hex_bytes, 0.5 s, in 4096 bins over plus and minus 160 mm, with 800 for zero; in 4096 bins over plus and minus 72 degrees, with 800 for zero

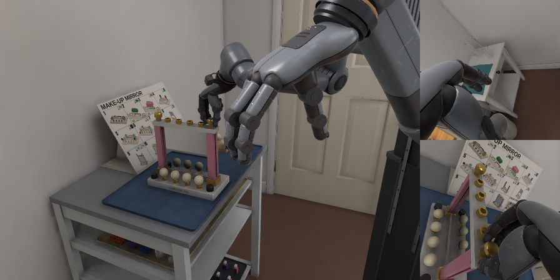R -8 314 910, 0 100 0, -58 0 82, 22, tips 16 28 123, 25 66 124, 6 67 124, -14 43 56. L 80 147 355, 0 100 0, 96 0 28, 96, tips 17 13 122, 29 -106 123, 6 -107 125, -18 -107 121. Camera 1346, -2 38 92, 100 4 0

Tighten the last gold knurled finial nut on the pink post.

800800800800800800B188007F180080A82E809800810800800800800800800800800800800000800800800800800800800800800800800800
